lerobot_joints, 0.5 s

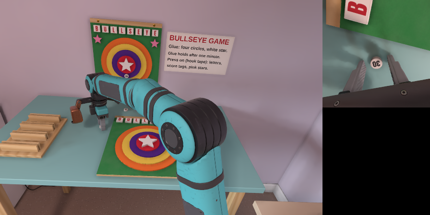R joints -53 19 87 0 74 -81, 536 620 14, 0 0 -100, -73 -69 0, 44. Camera -145 188 600, 84 18 -52, 25 -96 8
{"j1.pos": -52.5, "j2.pos": 19.0, "j3.pos": 86.7, "j4.pos": 0.0, "j5.pos": 73.9, "j6.pos": -80.8, "grip.pos": 40}

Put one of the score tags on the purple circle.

{"j1.pos": -52.5, "j2.pos": 19.1, "j3.pos": 86.6, "j4.pos": -0.1, "j5.pos": 74.1, "j6.pos": -80.8, "grip.pos": 0}
